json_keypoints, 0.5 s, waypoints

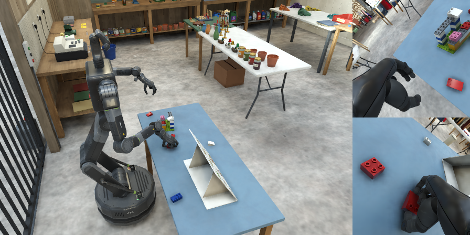R 368 -207 -2, -6 2 -100, 94 -34 -7, 26, tips 17 19 107, 16 77 107, 6 44 69, -10 40 61, -21 40 55. L 361 340 172, 0 0 -100, -91 42 0, 41, tips 15 -19 124, 24 -74 125, 6 -75 125, -10 -40 66, -21 -39 60. Base. Camera -13 -1640 1260, 24 79 -56, 95 -31 -3
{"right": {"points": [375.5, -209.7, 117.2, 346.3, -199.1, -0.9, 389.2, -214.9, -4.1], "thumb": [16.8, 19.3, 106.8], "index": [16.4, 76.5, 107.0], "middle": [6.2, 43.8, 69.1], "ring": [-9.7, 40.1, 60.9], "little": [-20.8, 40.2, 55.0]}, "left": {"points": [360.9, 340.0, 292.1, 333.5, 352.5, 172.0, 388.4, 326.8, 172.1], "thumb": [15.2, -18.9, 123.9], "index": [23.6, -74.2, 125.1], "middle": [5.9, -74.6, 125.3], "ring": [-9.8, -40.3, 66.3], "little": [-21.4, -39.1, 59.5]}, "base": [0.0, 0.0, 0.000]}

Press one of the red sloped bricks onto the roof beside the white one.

{"right": {"points": [375.6, -209.6, 190.4, 352.5, -201.8, 71.9, 381.6, -212.1, 69.6], "thumb": [17.9, 34.9, 102.2], "index": [18.4, 60.5, 102.0], "middle": [6.2, 43.8, 63.2], "ring": [-9.7, 41.1, 57.2], "little": [-21.3, 41.1, 51.1]}, "left": {"points": [361.5, 340.2, 291.7, 334.0, 352.8, 171.7, 389.3, 327.0, 171.8], "thumb": [15.3, -18.9, 123.9], "index": [24.0, -74.9, 125.3], "middle": [6.3, -74.8, 125.4], "ring": [-10.3, -40.6, 64.7], "little": [-21.0, -39.0, 59.6]}, "base": [0.5, 0.4, 0.001]}
